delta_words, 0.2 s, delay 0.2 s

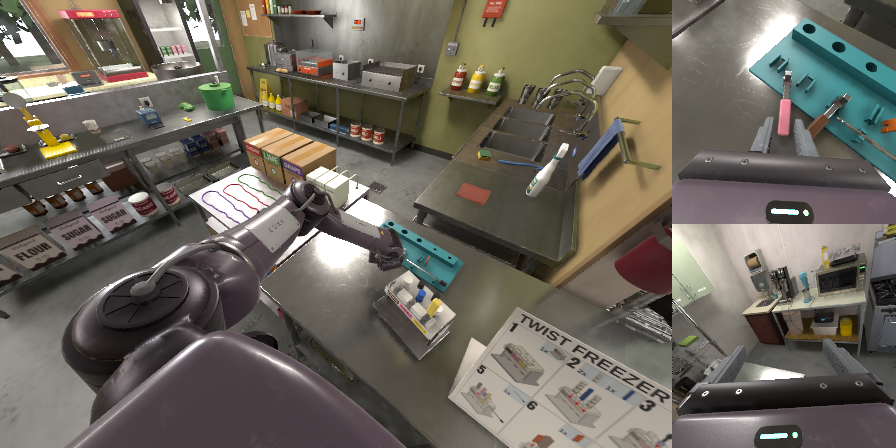R 536 163 -463, 95 26 -17, -23 24 -94, 110. L 181 709 547, 10 77 63, 99 0 -17, 29. Base. Head 40 44. Camera 757, 0 69 72, 100 0 0

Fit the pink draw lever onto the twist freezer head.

R right 0 L right 4 down 22 away 15 tipaway 0 close 3 B500500500 E499500
